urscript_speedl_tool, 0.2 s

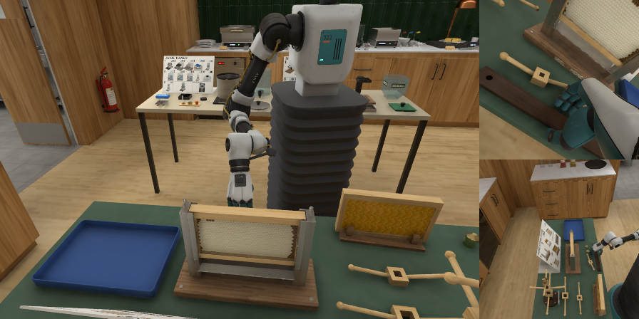R 20 578 653, 10 99 -2, -4 -2 -100, 42, tips 15 18 124, 21 75 126, 4 75 125, -12 73 122, -27 72 110. Base. Camera 599, -1 50 87, 100 2 0

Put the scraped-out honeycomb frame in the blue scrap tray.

speedl(in_tool([0.009, 0.003, -0.071, -0.01, -0.01, 0.00]), a=5)
rq_move(117)
set_thumb([0.000, 0.000, 0.000])
set_index([0.000, 0.000, 0.000])
set_middle([0.000, 0.000, 0.000])
set_ring([0.000, 0.006, 0.000])
set_little([-0.001, 0.026, -0.004])
set_base([0.000, 0.000, 0.00])
